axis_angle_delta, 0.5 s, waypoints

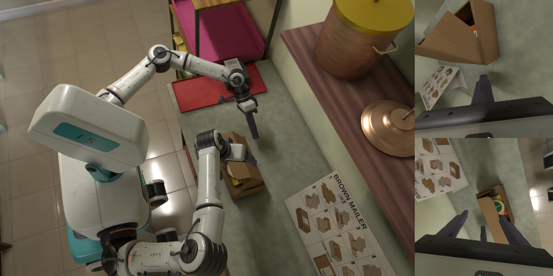R 476 -44 231, 45 2 -89, -78 48 -39, 94. L 618 102 80, 16 -66 -73, 5 75 -66, 0. Base. Camera 229 -395 1215, 15 43 -89, 96 -29 2

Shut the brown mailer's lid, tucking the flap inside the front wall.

right position: -0.9 0.0 0.0; rotation: 0.01 -1.00 0.01 12.5
left position: -2.2 -8.8 -2.0; rotation: -0.87 0.43 -0.23 4.4
